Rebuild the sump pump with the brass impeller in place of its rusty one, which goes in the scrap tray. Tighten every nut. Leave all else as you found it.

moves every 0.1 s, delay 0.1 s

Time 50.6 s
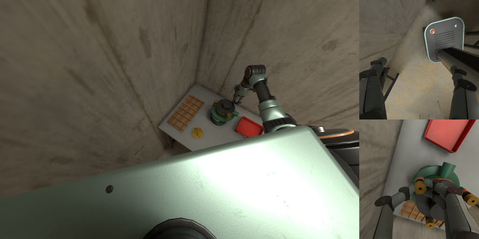C564 R596668366499600500486500401014t500484645i512516646m488515646e596609287 L432704224500600500600500494126t500575646i512426647m488426647e440597162

hold
R500497499500503500500t500513494i500488495m500491497
R500495499500508500500t500506498i500495498m500496499
R500494499500518500500t500499500i500501500m500501500
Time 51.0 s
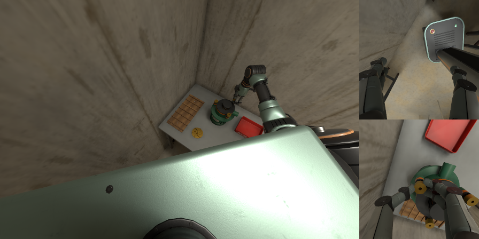C564 R596668366499600500484500401014t500484645i512516646m488515646e596609287 L432704224500600500600500494126t500575646i512426647m488426647e440597162

R500493499500530500500t500498500i500502500m500502500
R500493498500544499500t500497500i500503500m500503500
R500496498500554500500t500496500i500503500m500503500
R499499498500559500500t500495500i500504500m500504500
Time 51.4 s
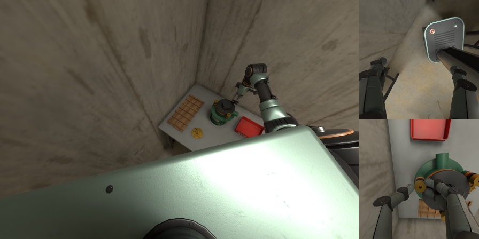C564 R596666366500600501440500420021t500481645i512519647m488519647e597608287 L432704224500600500600500494126t500575646i512426647m488426647e440597162

R500500498500560500500m500503500
R500500498500562500500t500498500
R500500498500560500500
R499499498500561500500
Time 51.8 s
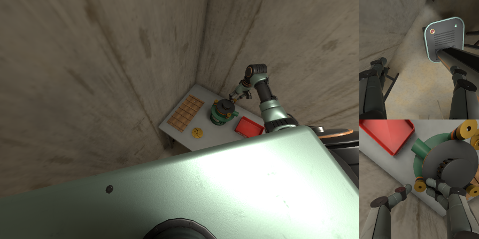C564 R596666366500600501400500502028t500477645i512522647m488522647e597608286 L432704224500600500600500494126t500575646i512426647m488426647e440597162

R499499498500561500500
R499499498500561500500
R499499498500561500500
R499499499500560500500
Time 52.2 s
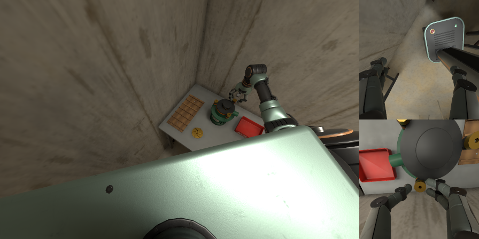C564 R596666366501600500428500569029t500477645i512523647m488522647e597608286 L432704224500600500600500494126t500575646i512426647m488426647e440597162

R499499499500561500500
R498499499500561500500
R498499499500560500500
R498499499500561500500
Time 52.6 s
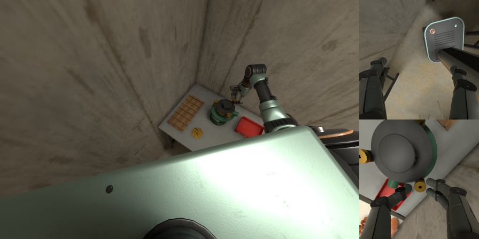C564 R596667365500600499515501599029t500477645i512523647m488522647e597608286 L432704224500600500600500494126t500575646i512426647m488426647e440597162

R499499500500560500500
R499499500500561500500
R499499500500560500500
R499499500500561499500
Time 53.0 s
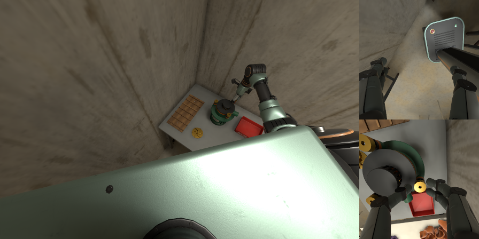C564 R595667366500600499578501563029t500477645i512523647m488522647e597608287 L432704224500600500600500494126t500575646i512426647m488426647e440597162

R499499500500561499500
R500499500501560500500
R500499500501560500500
R500499500500560500500
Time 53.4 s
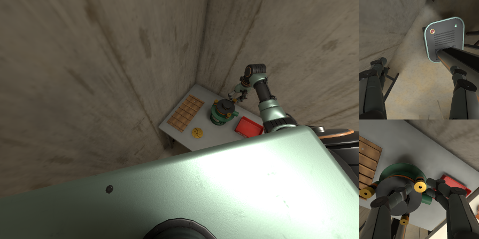C564 R595667366499600500596500473029t500477645i512523647m488522647e597608287 L432704224500600500600500494126t500575646i512426647m488426647e440597162

R500501500500561500500
R500502500500559500500
R500503499500552500500
R500503499500543500500
